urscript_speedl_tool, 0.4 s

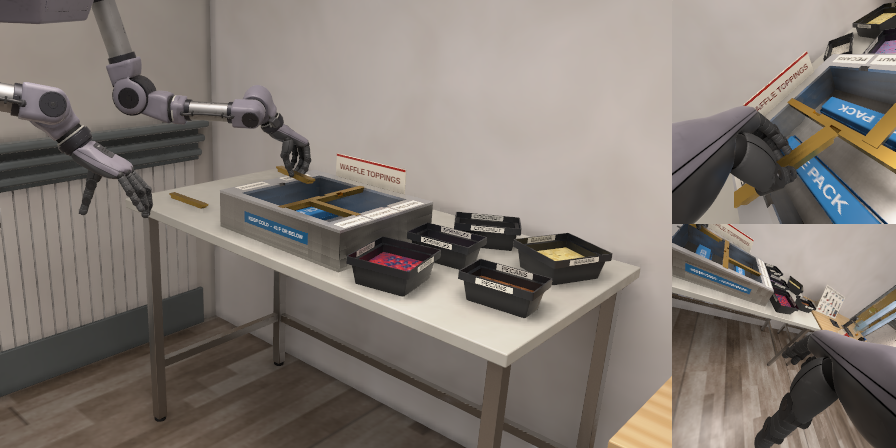R -414 413 1293, 0 100 -1, 99 0 16, 96, tips 15 -12 123, 26 105 124, 5 106 125, -16 106 122, -40 102 103. L -93 474 1878, 5 100 -8, -85 0 -52, 14, tips 15 -33 124, 22 -62 125, 5 -62 125, -12 -61 121, -30 -58 109. Base. Camera 1427, 1 31 95, 100 -4 0

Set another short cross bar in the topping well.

speedl(in_tool([0.000, 0.000, 0.000, 0.00, 0.00, 0.00]), a=5) # right
rq_move(0) # right
set_thumb([0.000, 0.000, 0.000]) # right
set_index([0.000, 0.000, 0.000]) # right
set_middle([0.000, 0.000, 0.000]) # right
set_ring([0.000, 0.000, 0.000]) # right
set_little([0.000, 0.000, 0.000]) # right
speedl(in_tool([0.032, -0.029, 0.059, 0.02, -0.01, -0.37]), a=5) # left
rq_move(255) # left
set_thumb([0.000, 0.000, 0.000]) # left
set_index([0.000, 0.000, 0.000]) # left
set_middle([0.000, 0.000, 0.000]) # left
set_ring([0.000, 0.000, 0.000]) # left
set_little([0.000, 0.000, 0.000]) # left
set_base([0.000, 0.000, 0.000])
